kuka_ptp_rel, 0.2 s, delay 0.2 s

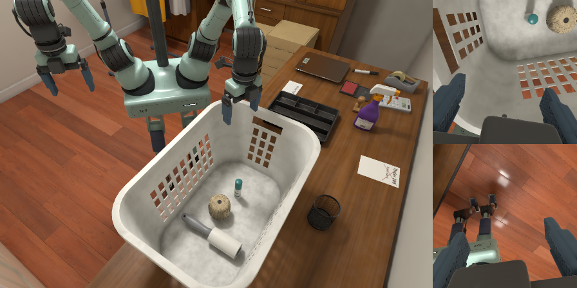R joints -4 -6 1 99 -20 85 6, 298 -266 383, 0 0 -100, 0 -100 0, 94. L joints -8 21 0 76 -20 81 34, 441 214 324, 0 0 -100, 41 -91 0, 94. Torso joints 334. Camera 1023 20 865, -65 13 -75, 20 98 0

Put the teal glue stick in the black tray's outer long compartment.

L: PTP_REL {A1 -3.93, A2 5.62, A3 -0.54, A4 -5.86, A5 0.33, A6 1.03, A7 8.74}
